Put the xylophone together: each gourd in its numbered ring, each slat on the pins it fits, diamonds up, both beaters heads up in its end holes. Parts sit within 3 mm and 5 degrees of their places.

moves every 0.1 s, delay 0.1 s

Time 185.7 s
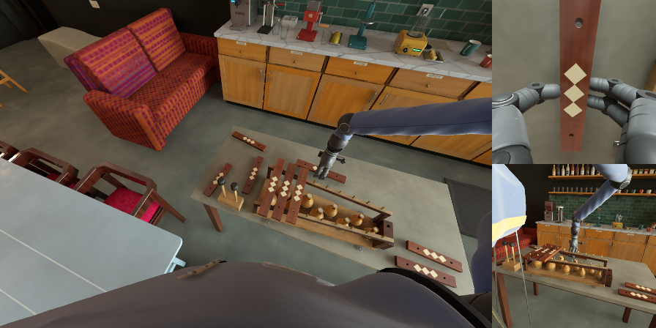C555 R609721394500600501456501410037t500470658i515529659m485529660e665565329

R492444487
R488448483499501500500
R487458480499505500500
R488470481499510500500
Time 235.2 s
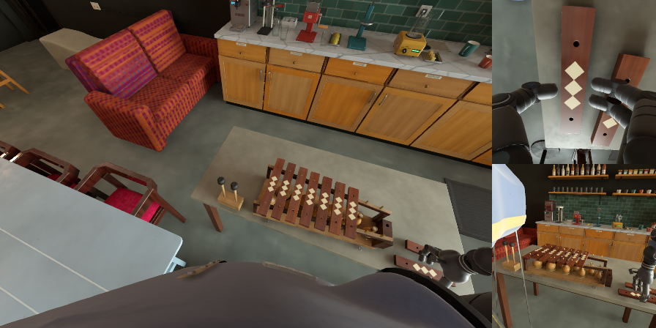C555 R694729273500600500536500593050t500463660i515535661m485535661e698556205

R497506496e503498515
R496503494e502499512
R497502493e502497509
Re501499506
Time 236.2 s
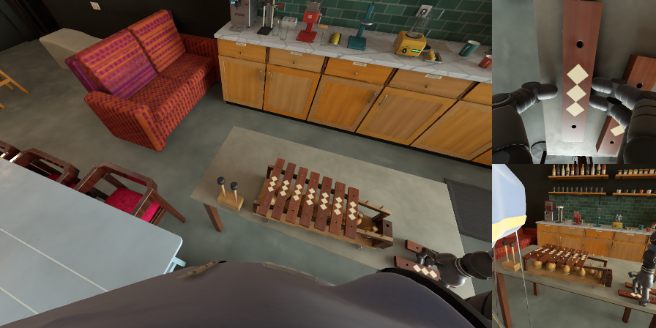C555 R694733271500600500536500593048t500464660i515535661m485535661e700554211

Rt500505499i500503500m500502500
Rt500506499
Rt500501500i500499500m500499500
Rt500502499i500493499m500494499
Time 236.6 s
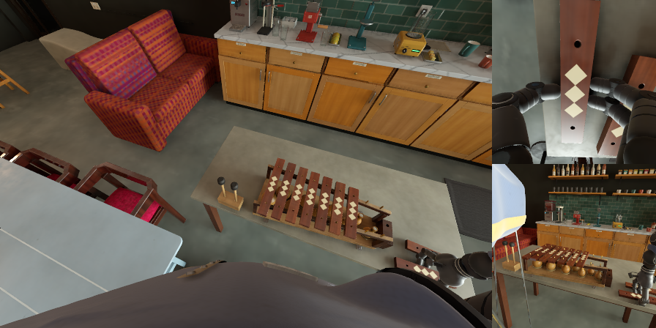C555 R694733271500600500536500593041t500470659i515533660m485533660e700554211

Rt500506497i500489497m500490497
Rt500510495i500489496m500489496
Rt500510496i500491497
Rt500510496
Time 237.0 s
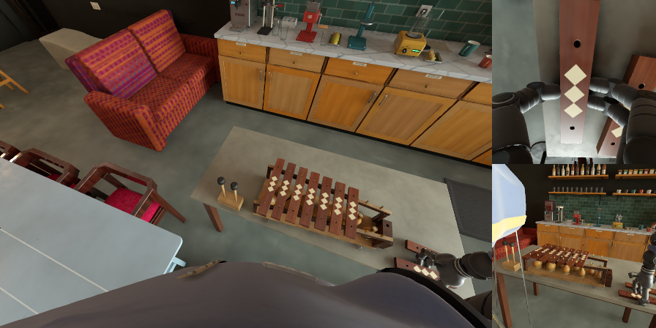C555 R694733271500600500536500593037t500471658i515530660m485530660e700554211

R498497500e501500506
R498490499e501495502
R496482498e500490495
R490476495500497500500
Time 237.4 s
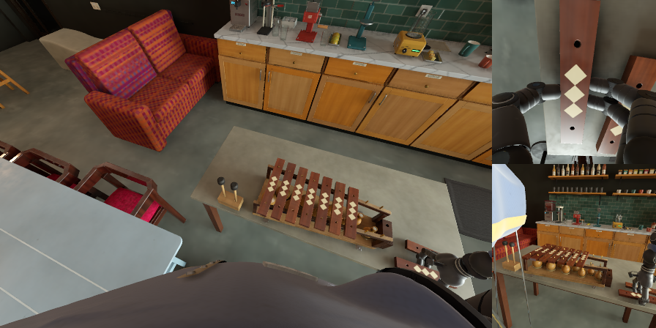C555 R693731270500600500536500593037t500471658i515530660m485530660e699552210

R482473493500493500500e496488484
R470473488500487499500
R459473484500483500500
R453474482500480500500
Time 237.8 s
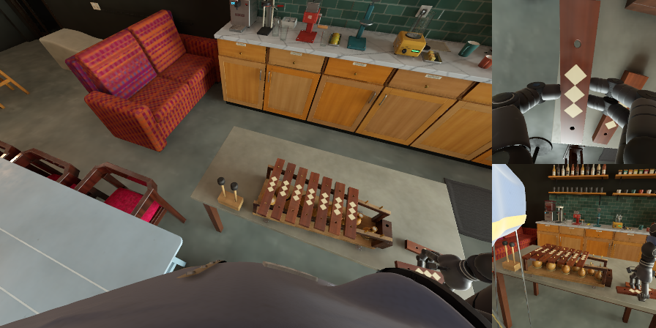C555 R684722267500600500523499597037t500471658i515530660m485530660e698548203

R453474483499480500500
R454473486499480500500e495490485
R456472493500480500500e495494486
R459472500500481500500e497496492
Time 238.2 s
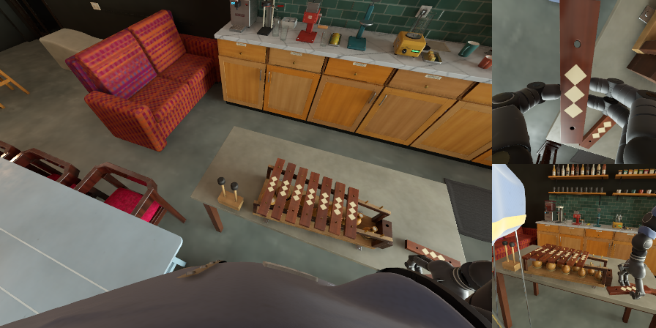C555 R665710261501600500494500600037t500471658i515530660m485530660e696542195

R462471509500481501500e500498502
R468473515499480501500e502501507
R475476521499480500500e504504511
R479477528499481500500e506509518
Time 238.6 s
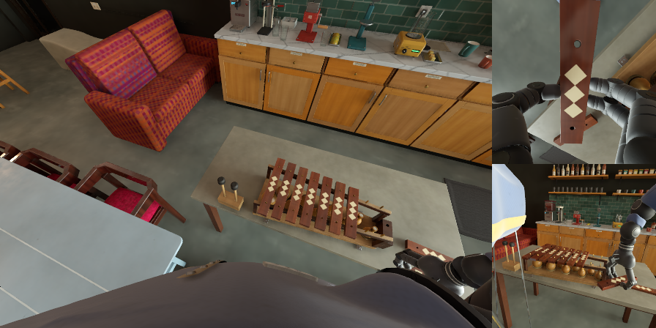C555 R650698266500600501463499593037t500471658i515530660m485530660e696541195

R482475535499481500500
R484475541499480500500
R485474546500480500500
R486474549500481500500
